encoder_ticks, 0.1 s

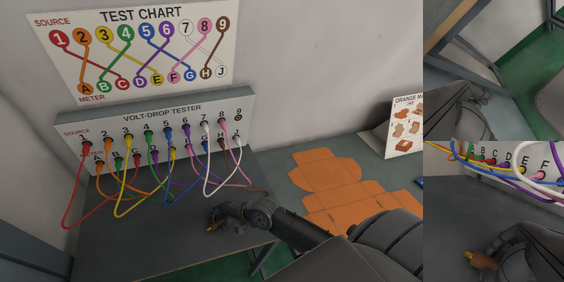R joints -20 34 -16 109 44 -36 15, 353 -169 876, -6 46 -88, 99 13 0, 18, tips 12 24 104, 20 55 105, 5 55 105, -9 34 55, -18 33 50. L joints -52 5 0 115 0 -46 0, 123 222 793, -34 6 -94, -94 4 34, 81, tips 13 10 103, 18 -89 104, 3 -90 105, -11 -90 102, -24 -88 86. Torso joints 903. Base. Head -26 47. Camera 122 -35 1573, 61 -30 -73, -43 -90 0
1819,2430,1871,3284,2544,1635,2213,18,12,24,104,20,55,105,5,55,105,-9,34,55,-18,33,50,1457,2103,2047,3353,2049,1528,2052,81,13,10,103,18,-89,104,3,-90,105,-11,-90,102,-24,-88,86,903,0,0,2048,1755,2583

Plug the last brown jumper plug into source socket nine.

1819,2429,1872,3287,2543,1632,2216,1,13,31,103,19,50,104,5,52,104,-9,34,53,-17,33,48,1457,2103,2047,3353,2050,1528,2052,81,13,10,103,18,-89,104,3,-90,105,-11,-90,102,-24,-88,86,903,0,0,2048,1756,2582
